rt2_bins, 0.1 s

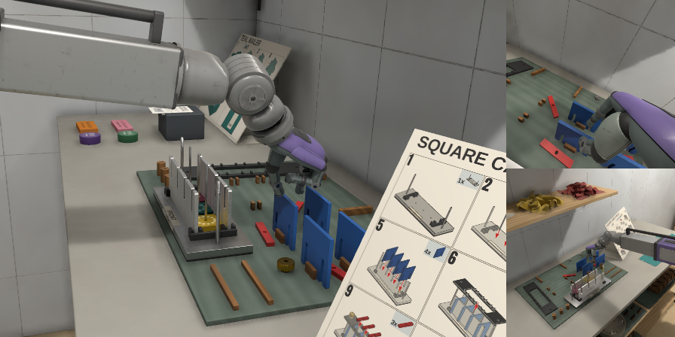R 823 -7 909, 3 29 -96, 99 -11 0, 6, tips 15 30 122, 16 65 123, 6 36 87, -8 32 78, -18 32 71. Base. Camera 373 -748 1229, 43 84 -32, 90 -44 4

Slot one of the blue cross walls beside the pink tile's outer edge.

0 128 128 123 128 128 128 239 128 128 128 128 128 128 128 128 128 128 128 128 128 128 128 128 128 128
